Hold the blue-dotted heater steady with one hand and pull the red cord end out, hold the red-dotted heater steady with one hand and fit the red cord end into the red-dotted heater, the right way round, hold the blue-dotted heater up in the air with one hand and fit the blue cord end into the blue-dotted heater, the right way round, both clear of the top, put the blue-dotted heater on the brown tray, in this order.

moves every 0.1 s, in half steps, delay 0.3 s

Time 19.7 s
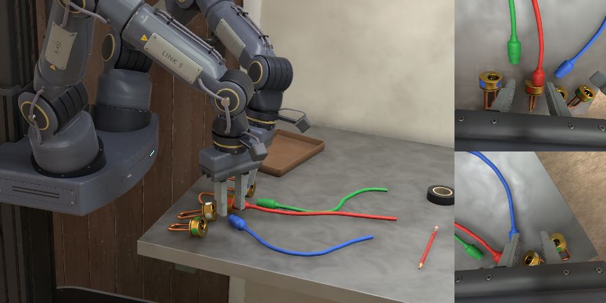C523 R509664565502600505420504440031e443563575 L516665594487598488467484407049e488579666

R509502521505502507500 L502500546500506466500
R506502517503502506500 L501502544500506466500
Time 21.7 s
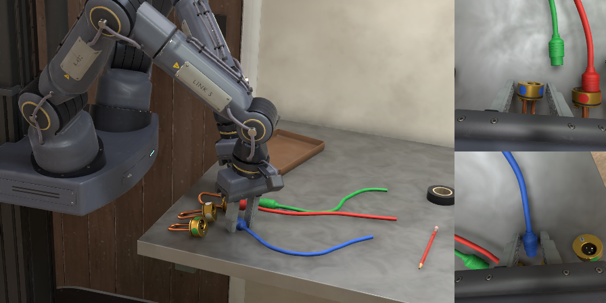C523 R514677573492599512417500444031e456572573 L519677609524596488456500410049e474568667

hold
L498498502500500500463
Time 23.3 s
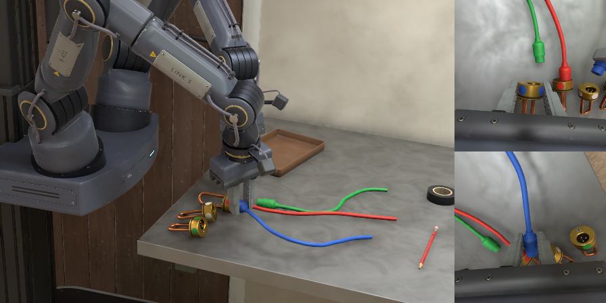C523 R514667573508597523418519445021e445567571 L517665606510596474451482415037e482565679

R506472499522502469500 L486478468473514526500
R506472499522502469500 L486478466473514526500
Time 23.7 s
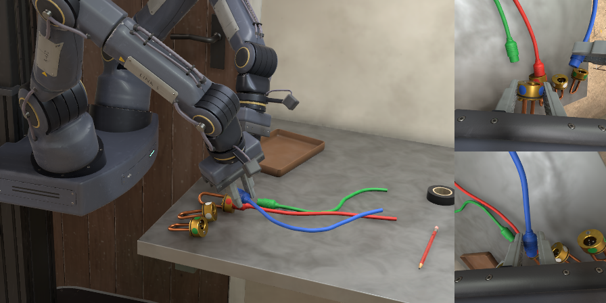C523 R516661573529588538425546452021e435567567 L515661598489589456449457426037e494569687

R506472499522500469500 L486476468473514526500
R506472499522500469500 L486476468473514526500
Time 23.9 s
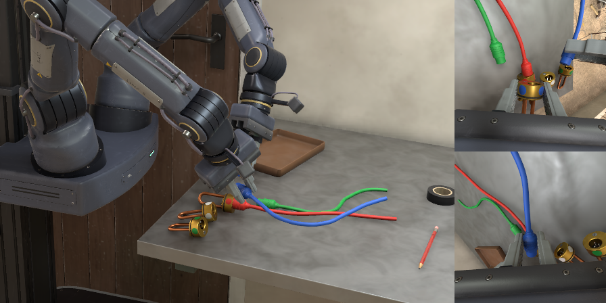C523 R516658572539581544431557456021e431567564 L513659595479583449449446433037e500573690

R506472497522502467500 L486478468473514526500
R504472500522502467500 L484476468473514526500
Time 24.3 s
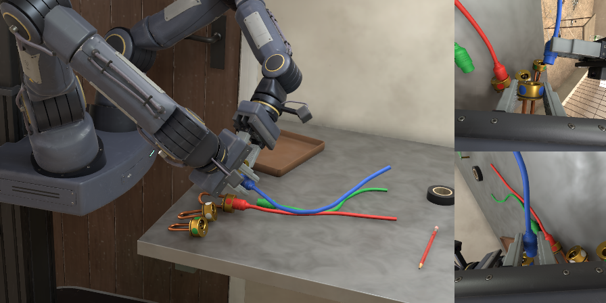C523 R518654572554564554444576467021e424571559 L511654588461569439454428448037e510585692

R504472498521502471500e475548463 L486480471477512523500
R502482500514500480500 L492486483486506514500
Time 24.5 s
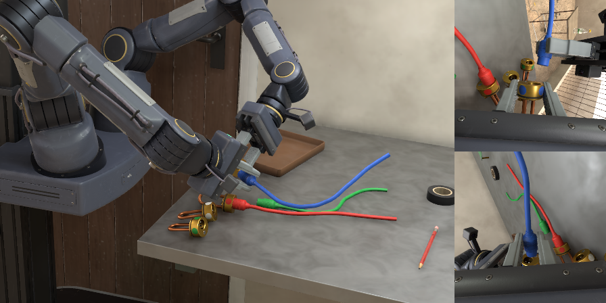C523 R518650571563549560456586475021e421575555 L509652583450556434461417460037e514591692

L496494497495502505500
R500496504
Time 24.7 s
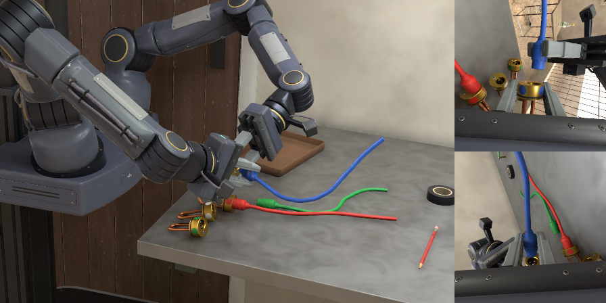C523 R519647571569537563466592483021e418579552 L507649580441544432467410471037e518599690

hold
R498498502
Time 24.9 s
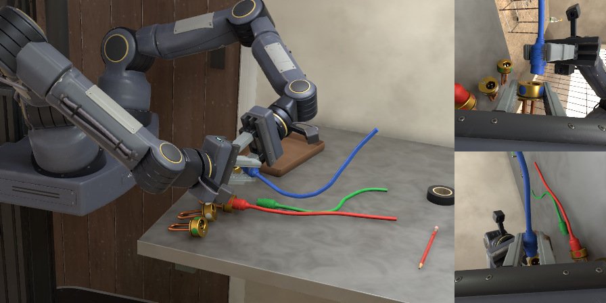C523 R519645570572528564473596488021e416583549 L506648577437537431471407477037e519603689

hold
hold
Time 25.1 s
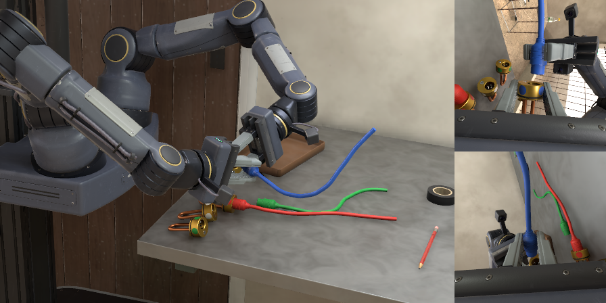C523 R519645570572527564474596489021e416583549 L506648577437536431472407477037e519604689

hold
hold
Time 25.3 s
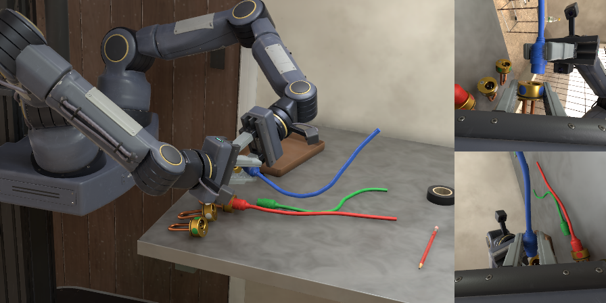C523 R520645570572527564474596489021e416583549 L506648577437536431472407477037e519604689

hold
hold
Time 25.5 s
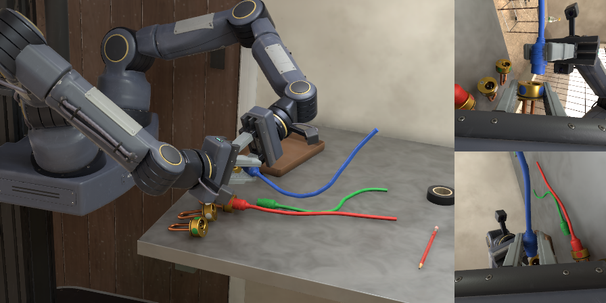C523 R520645571571527564474596489021e416583549 L506648577437536431472407477037e519603689

hold
hold
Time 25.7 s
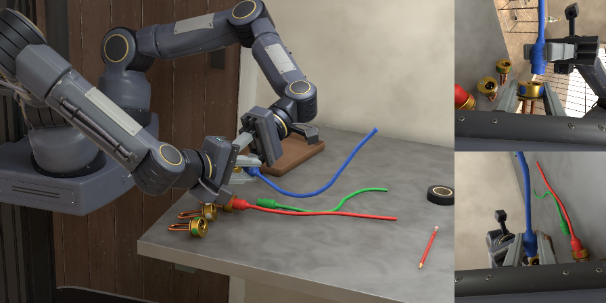C523 R520645571571527564474596489021e416583549 L506648577437536431472407477037e519603689

hold
hold
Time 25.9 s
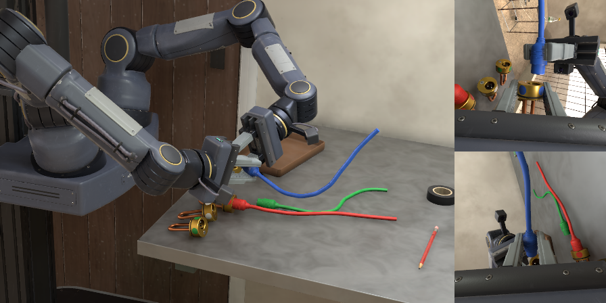C523 R520645571571527565474596489021e416583549 L506648577437536431472407477037e519603689

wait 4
R489504505502504498500
R479508507503506496500
R479506509
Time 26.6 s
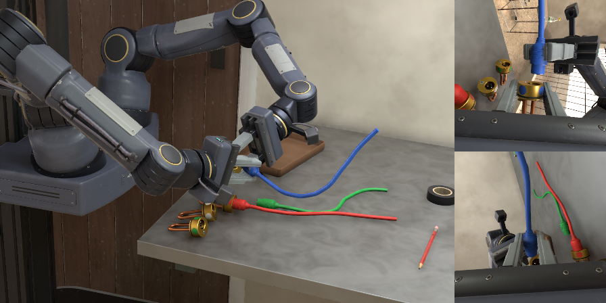C523 R520645571571527564474596489021e416583549 L506648577437536431472407477037e519603689

R485500512
R492498513
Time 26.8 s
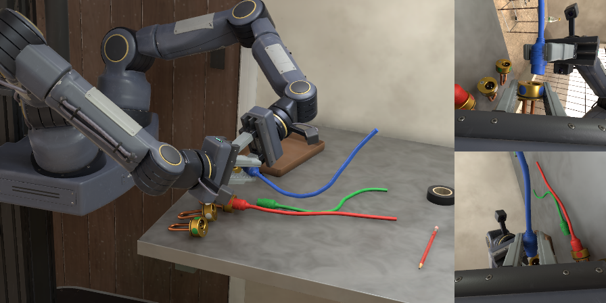C523 R520645571572527564474596489021e415583549 L506648577437536431472407477037e519603689

R493496511
R493496511 L500498500
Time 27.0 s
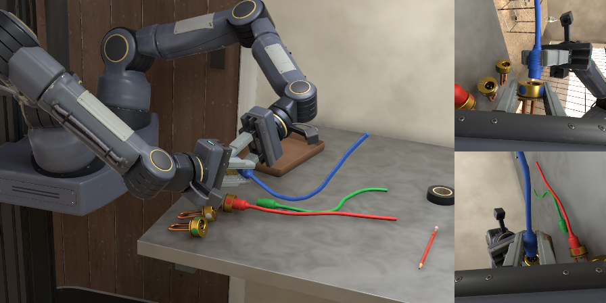C523 R517647571574525563475596491021e413584548 L506648577437536431472407477037e519603689

R494498513500498500500 L502498498498498500500
R493498511
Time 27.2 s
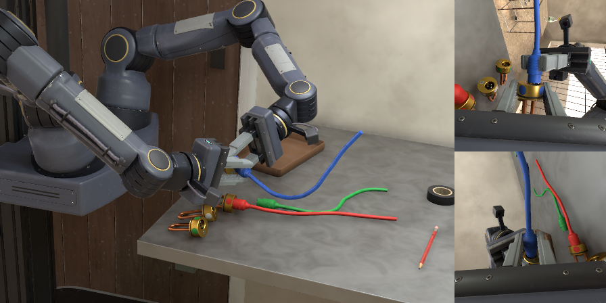C523 R516647573574525563475596491021e412583549 L506648577437536431472407477037e519603689

hold
L502496498
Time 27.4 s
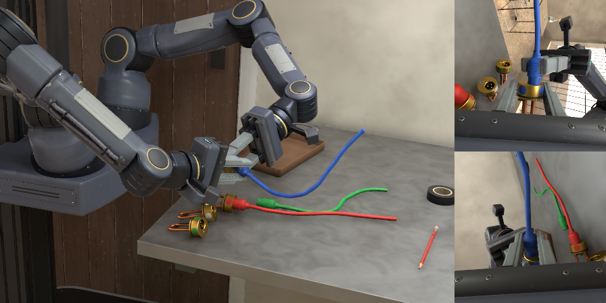C523 R515646573574525563475596491021e412583549 L506648577437536432472407477037e519604689

hold
hold
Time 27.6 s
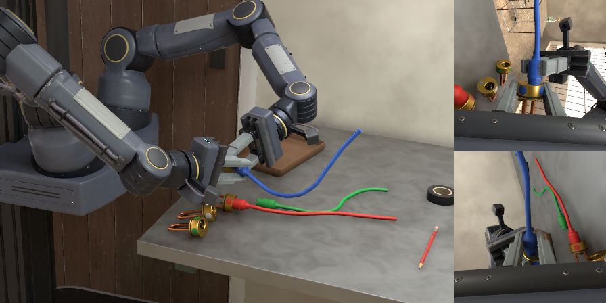C523 R515647573574525563475596491021e412583549 L506648577437535431472407478037e519604689

hold
hold
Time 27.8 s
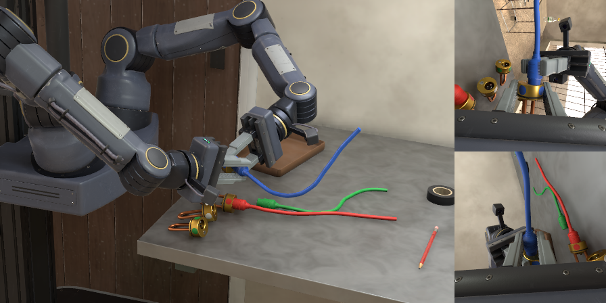C523 R515646573574525563475596491021e412582549 L506648577437535431472407478037e519604689

hold
R492498517502496500500 L505498495
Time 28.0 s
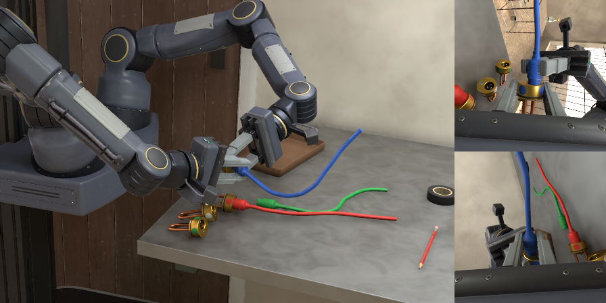C523 R515646573574525563475596491021e412582549 L506648577437535431472407478037e519604689

R489496522502494500500 L507498491498496498500
R489498522508492503500 L509496491498494498500
R491498523511492505500 L509496491
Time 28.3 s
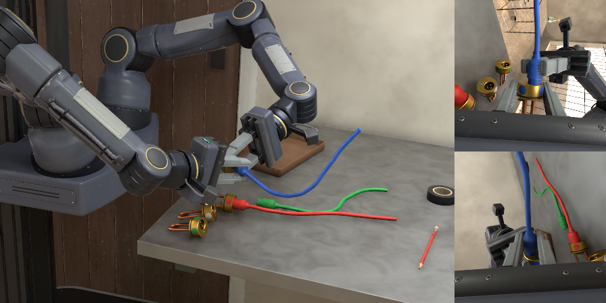C523 R515646573574525563475596491021e412582549 L506648577437535431472407478037e519604689

R491496523498494498500
R491492523485494490500
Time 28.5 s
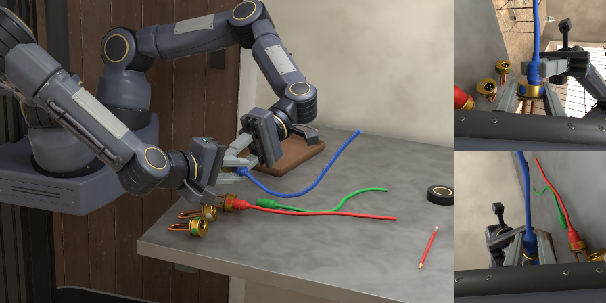C523 R514646574574525563475596491021e411582549 L506648577437535431472407478037e519604688

R489494526498492496500
R491500525515492508500
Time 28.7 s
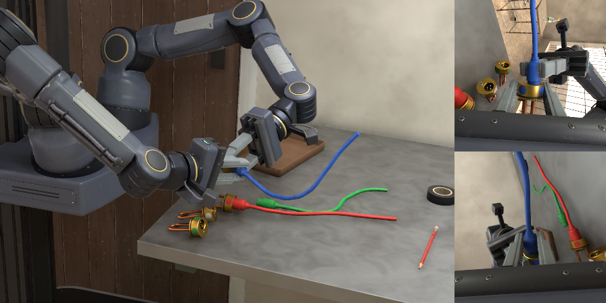C523 R514647574573524564473596495021e412583549 L506648577437535431472407478037e519604688

R491500523506492501500
R491494523489494491500
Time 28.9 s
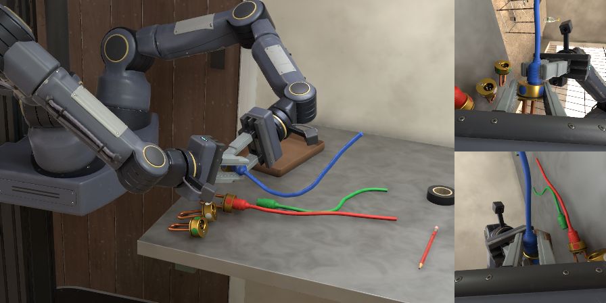C523 R514646574574525562476597489021e411582550 L506648577437535431472407478037e519604688

R491494523496494497500 L509496493
R491498523509492505500
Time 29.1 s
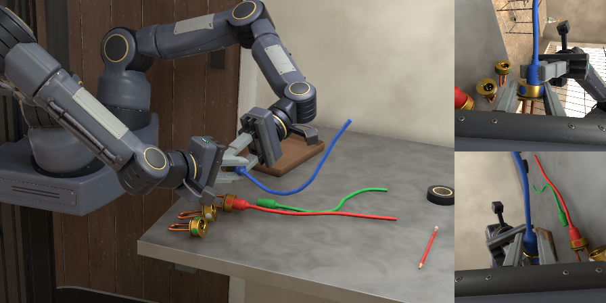C523 R514646574573524563474596493021e411582550 L506648577437535431472407478037e519604688

hold
R493498521502494500500
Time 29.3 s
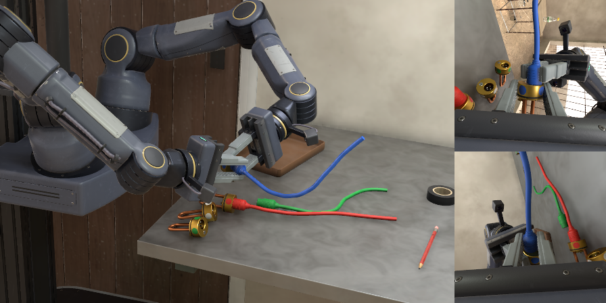C523 R514646575574525562477597489021e411582550 L506648577437535431472407479037e519604688

R496496517500496498500 L508496497498496498500
R499496510500498500500 L502496504500498500500
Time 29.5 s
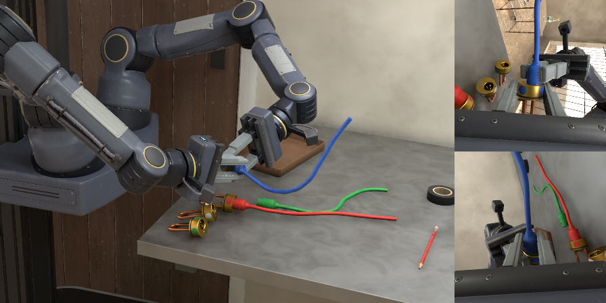C523 R514646575573525563475596491021e411582550 L506648577437535431472407477037e519604688

R500498504500500500500 L501496506502500500500
R502498500500502500500 L497498506500502500500
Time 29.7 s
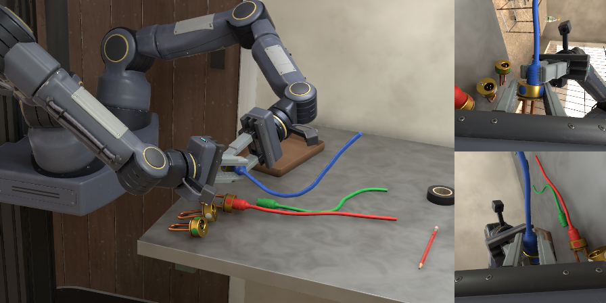C523 R514646575574525563476597491021e411582550 L506648577437535431472407478037e519604688

R502500498 L495498507500502500500
hold
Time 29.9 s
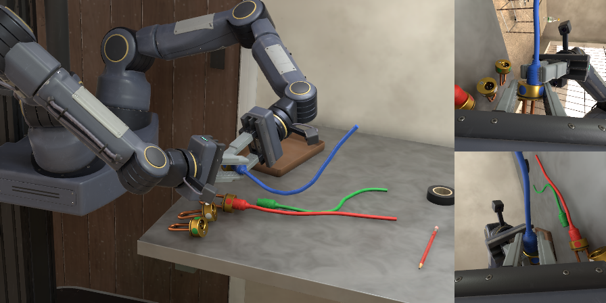C523 R514646575574525563475597491021e411582550 L506648577437535431472407478037e519604689

R501498496
hold
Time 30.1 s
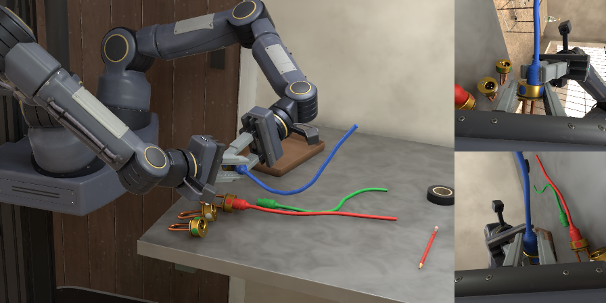C523 R514646575574524563475597491021e411582550 L506648577437536431472407477037e519604689

hold
hold
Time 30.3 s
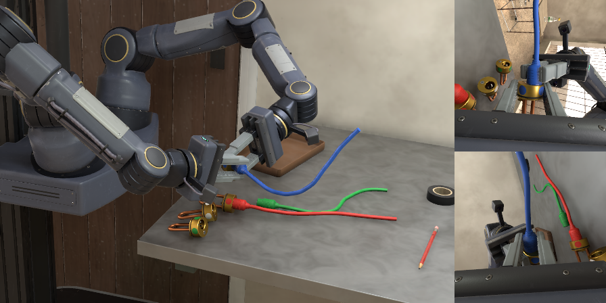C523 R514646575574524563475597491021e411582550 L506648577437536431472407477037e519604689

hold
hold
R500498498 L497498504
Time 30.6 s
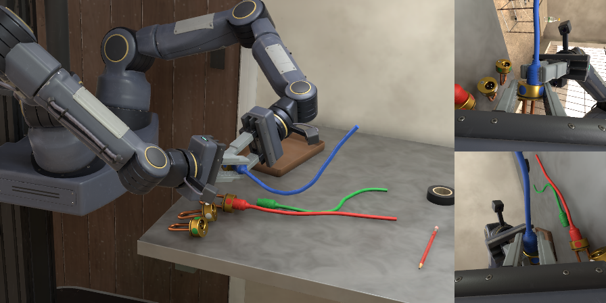C523 R514646575574524563475597491021e411582550 L506648577437536431472407477037e519604689

R498498500498500500511 L496498502500500500500
hold
L498498502
hold
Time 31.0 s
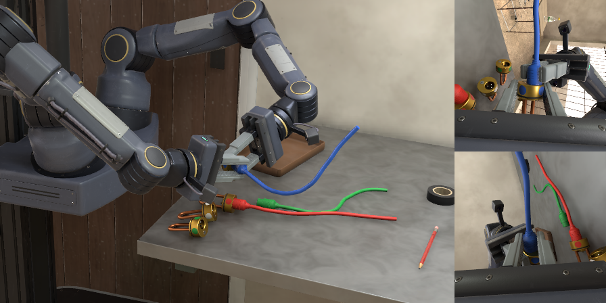C523 R514646575574524563475597491021e411582550 L506648577436536432472407477037e519604689

hold
hold
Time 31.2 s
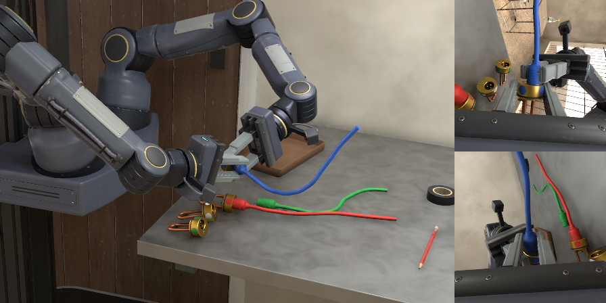C523 R514646575573525563475596491021e411582550 L506648577437535431472407477037e519604689

R496498500
R478490483
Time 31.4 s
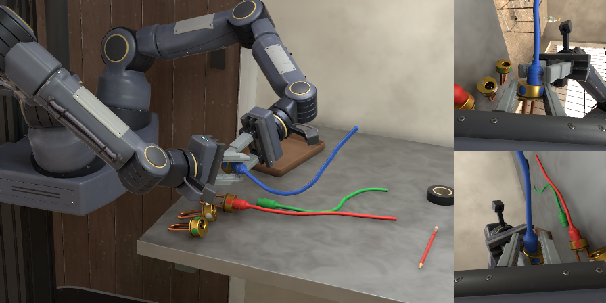C523 R514646575573525563475596491032e411582550 L506648577437536431472407477037e519604689

R459482461 L500496504500498498500
R453476447 L501496510509490493500
R457472445 L504498518521482487500
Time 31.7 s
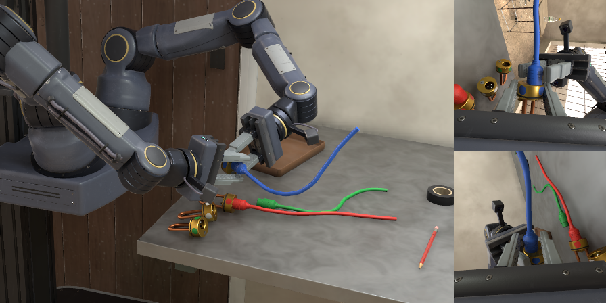C523 R514646575573525563475596491032e411582550 L506648577437536431472407477037e519604688

R466472452 L507498521526478485500
R473478465 L509500525526478485500
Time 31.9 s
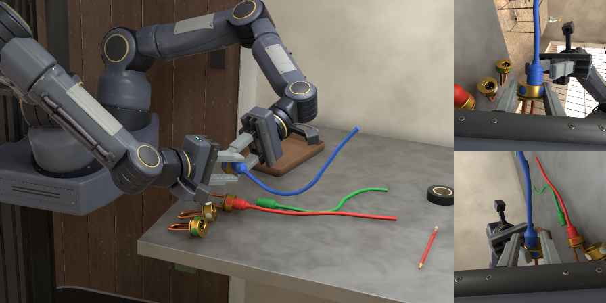C523 R510645571574525563475596491032e409580552 L506648577437536431472407477037e519603689

R486488482 L512500531528476484500
L515500536528476484500
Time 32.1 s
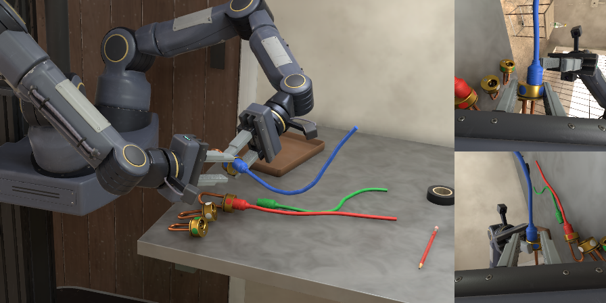C523 R506642565574525563475596491032e407578553 L507648579443544430470410468037e517597691

L516498544526478485500
L519498554526478485500
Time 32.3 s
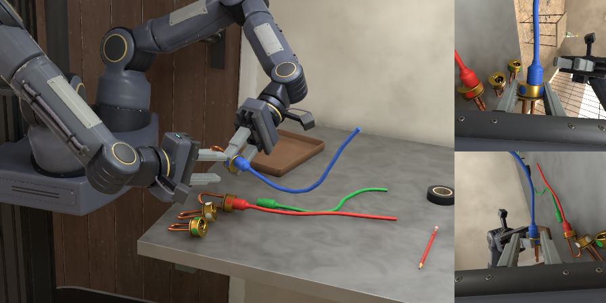C523 R503640560573525563475596491032e406577554 L508648581452554431468416457037e513589692

L525498571526476485500
L531498587528476484500
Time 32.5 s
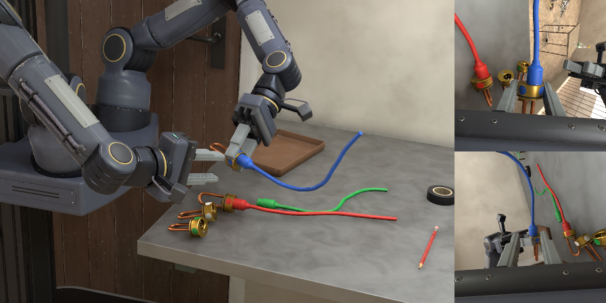C523 R502639559573525563475596491032e406577555 L510649584461563433468423446037e509582693

L536500598527478487500
L537500600525480487500
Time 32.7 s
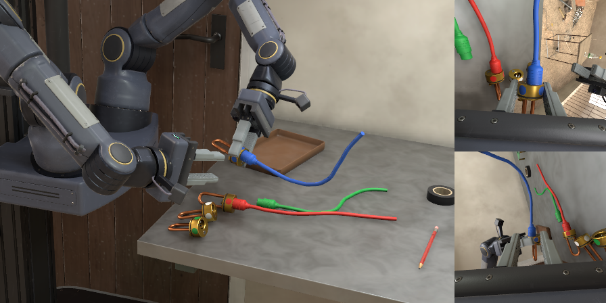C523 R502639559573525563475596491032e406577555 L512649590470571437468430436037e504575694

L539500606525482487500
L537498604523482487500
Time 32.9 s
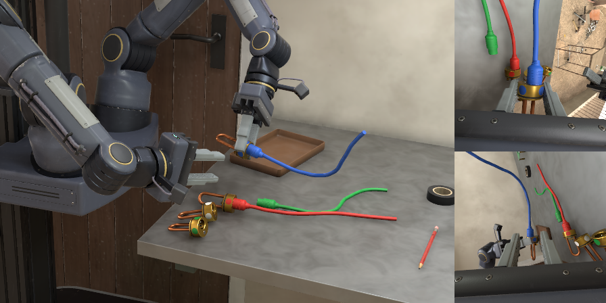C523 R502639560573525563475596491032e406577554 L515649599480579442471439427037e498568697

L537500606523482487500
L535500604523482487500
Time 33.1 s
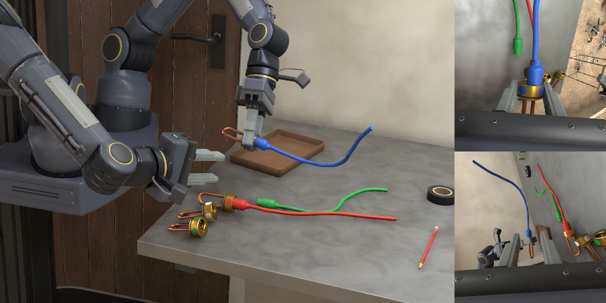C523 R502639560573525563475596491032e406577554 L518649606486583447474445421037e493563701

L537500602525482487500
L537500604525480487500
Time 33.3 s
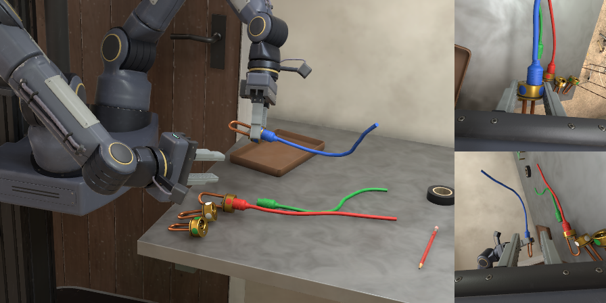C523 R502639560573525563475596491032e406577554 L523649620495589455478455414037e488560705

L537502604523480487500
L537508604523482487500
